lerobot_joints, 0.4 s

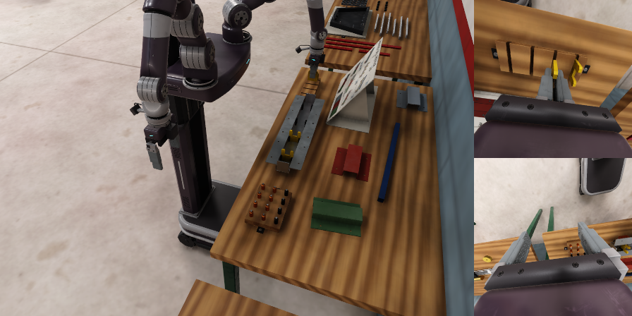R joints 82 28 -4 121 0 35 -82, 113 -543 1168, 0 -1 -100, 0 100 -1, 94. L joints 40 58 13 92 0 17 -40, 373 450 953, 0 0 -100, 0 100 0, 9. Torso joints 899. Base. Camera 601 -1171 1855, -28 68 -68, 93 36 -2
{"right_j1.pos": 81.7, "right_j2.pos": 28.4, "right_j3.pos": -4.5, "right_j4.pos": 120.8, "right_j5.pos": 0.2, "right_j6.pos": 34.8, "right_j7.pos": -81.8, "right_grip.pos": 100, "left_j1.pos": 39.9, "left_j2.pos": 57.7, "left_j3.pos": 13.3, "left_j4.pos": 92.1, "left_j5.pos": 0.2, "left_j6.pos": 17.0, "left_j7.pos": -40.3, "left_grip.pos": 10, "t1.pos": 899.0, "forward.pos": 0.0, "left.pos": 0.0, "turn_left.pos": 0.0}

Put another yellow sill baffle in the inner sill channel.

{"right_j1.pos": 81.7, "right_j2.pos": 28.4, "right_j3.pos": -4.5, "right_j4.pos": 120.8, "right_j5.pos": 0.2, "right_j6.pos": 34.8, "right_j7.pos": -81.9, "right_grip.pos": 100, "left_j1.pos": 40.0, "left_j2.pos": 55.8, "left_j3.pos": 13.0, "left_j4.pos": 93.2, "left_j5.pos": 0.2, "left_j6.pos": 18.2, "left_j7.pos": -40.3, "left_grip.pos": 0, "t1.pos": 899.0, "forward.pos": 0.0, "left.pos": 0.1, "turn_left.pos": 0.0}
